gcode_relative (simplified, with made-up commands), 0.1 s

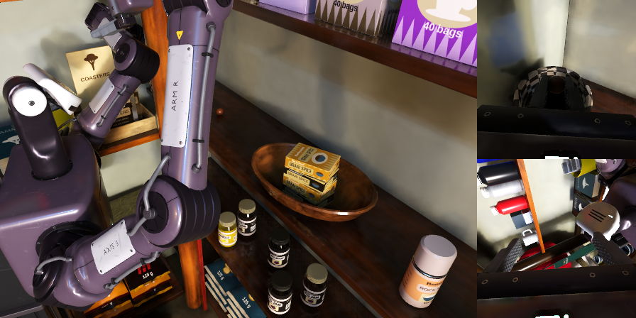R 201 -39 505, -57 72 -41, 13 -41 -90, 110. L 397 665 218, 70 60 -39, 63 -77 -4, 23. Camera 222 -690 616, 28 76 -58, 94 -34 0

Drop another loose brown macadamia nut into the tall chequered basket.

T2 G91 G1 X0.0 Y0.0 Z0.0 A0.0 B0.0 C0.0 S39.9
